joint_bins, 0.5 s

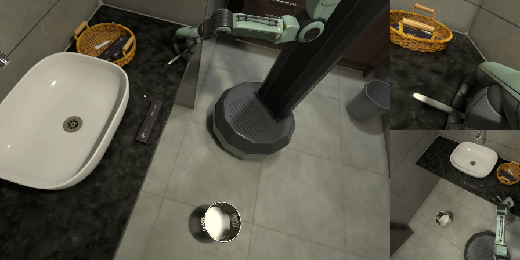R joints 22 -7 107 -26 -66 61, 493 -236 764, 25 1 -97, 25 -97 5, 0, tips 23 41 129, 25 66 131, 8 53 80, -13 50 71. Torso joints 648. Camera 841 397 1485, -27 -34 -90, -87 49 8

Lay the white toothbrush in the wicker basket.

133 164 115 126 125 119 0 128 128 128 128 128 128 128 128 128 128 128 128 128
